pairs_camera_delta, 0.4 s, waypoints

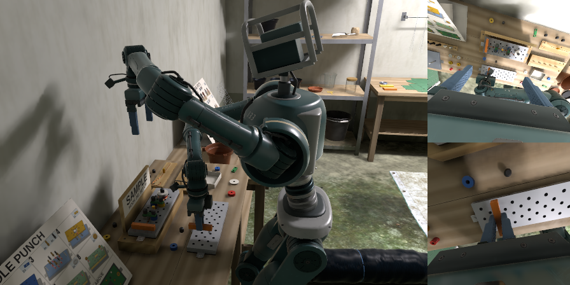R -46 276 1150, 5 91 41, 18 -41 89, 13. L -223 -59 1077, 2 92 40, 18 -40 90, 110. Base. Camera 781, -2 -92 -40

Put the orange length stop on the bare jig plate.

R: position x=+4 y=+26 z=-36 rotation rx=-0.4 ry=-0.1 rz=+0.2 grip=-13 | L: position x=+0 y=+0 z=+0
